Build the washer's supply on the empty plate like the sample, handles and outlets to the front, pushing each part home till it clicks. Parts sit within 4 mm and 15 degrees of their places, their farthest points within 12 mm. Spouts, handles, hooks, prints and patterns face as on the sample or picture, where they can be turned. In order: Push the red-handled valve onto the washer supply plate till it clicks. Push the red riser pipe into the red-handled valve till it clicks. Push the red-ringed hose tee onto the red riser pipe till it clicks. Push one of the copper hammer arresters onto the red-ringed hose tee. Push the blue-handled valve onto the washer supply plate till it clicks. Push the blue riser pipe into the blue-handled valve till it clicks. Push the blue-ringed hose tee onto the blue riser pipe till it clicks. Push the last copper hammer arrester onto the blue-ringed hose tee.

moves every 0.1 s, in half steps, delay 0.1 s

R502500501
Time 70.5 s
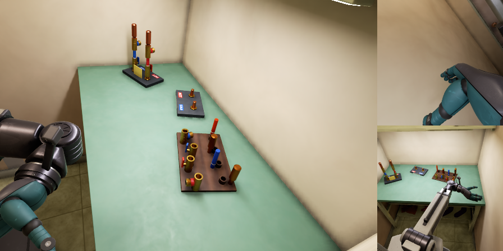C540 R457584267555511417417492444093t515490622i521603619m504605623r487605619l472601598e427582323

hold
Ri501500500r500493502l500498501
Ri502500500m501500500r500464501l501481507
Rm502500500r501442485l504457503
Rm502500500r503439464l509440482
Ri501500500r504461462l509451468
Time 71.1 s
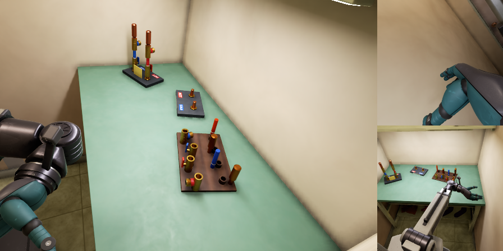C540 R457584267555511417417492444093t515490622i523603619m505605623r487571621l473582605e427582323

Rr503483472l507474470
Rl503492483
Rl501499495
Rr500500497l501499498 B503503500
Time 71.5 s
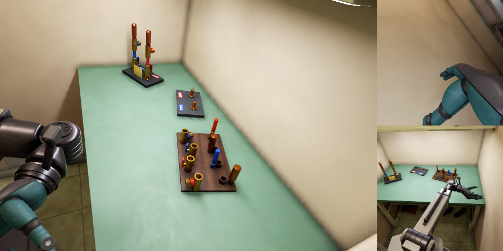C540 R457584267555511417417492444093t515490622i524603619m506605623r491532581l481533573e427582323

Rl501500499 B510509500
B520517500
B529526499
B536533499
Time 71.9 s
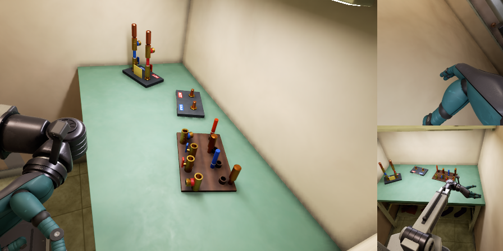C540 R459584272555511417417492444093t515490622i524603619m506605623r491532579l482532571e430582328

B541537499
B544539499
B545540499
B543539499
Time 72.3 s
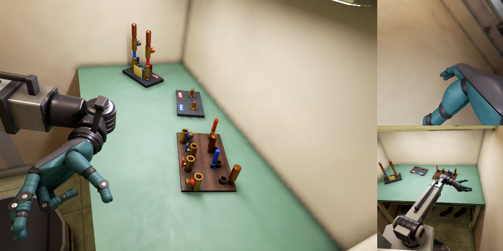C540 R469584294554511417417492445093t515490622i524603619m506605623r491532579l482532571e440582350

B539536499
B534531499
B526523499
B517515500
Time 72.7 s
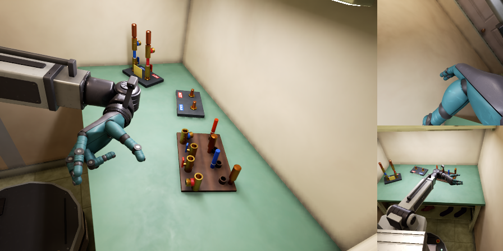C540 R478584316554511417417492445093t515490622i524603619m506605623r491532579l482532571e449582371

B508507500
hold
hold
hold
